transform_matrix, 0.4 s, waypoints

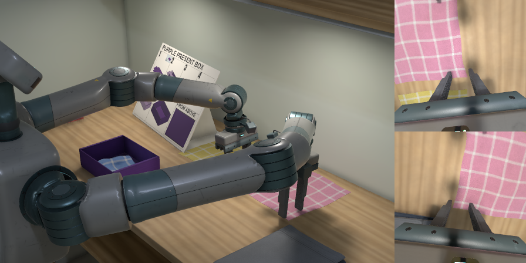R 734 -225 823, -1 9 -100, 100 0 -1, 52. L 736 -9 825, 3 -9 -100, -100 0 -3, 51. Base. Camera -381 -1306 1754, 54 73 -41, 79 -61 -3
right matrix: 0.000 1.000 -0.007 0.734 0.996 0.001 0.086 -0.225 0.086 -0.007 -0.996 0.823; gripper: 0.052
left matrix: 0.000 -1.000 0.028 0.736 -0.996 -0.002 -0.087 -0.009 0.087 -0.028 -0.996 0.825; gripper: 0.051
base: 0.000 0.000 0.000

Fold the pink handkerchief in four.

right matrix: -0.003 1.000 0.023 0.735 0.996 0.001 0.092 -0.224 0.092 0.023 -0.996 0.814
left matrix: 0.000 -1.000 0.028 0.739 -0.996 -0.002 -0.087 -0.008 0.087 -0.028 -0.996 0.814
